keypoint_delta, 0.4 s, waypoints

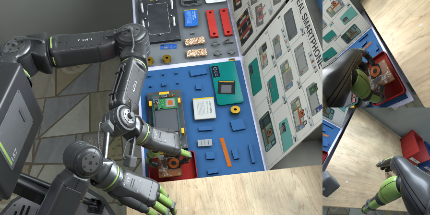R -136 1089 565, 0 100 0, 98 0 -21, 96, tips 15 -12 123, 21 106 124, 4 106 125, -13 107 122, -28 104 102. L -95 1227 754, -1 100 0, -100 -1 -7, 34, tips 16 -14 112, 17 -81 113, 7 -45 63, -10 -43 56, -22 -41 51. Base. Camera 1264, -7 79 61, 100 9 0

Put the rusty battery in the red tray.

R500500500500500500500500501 L499505500516501500486500498t501479494i502521494m500500500r500500501l500500501 B500500500
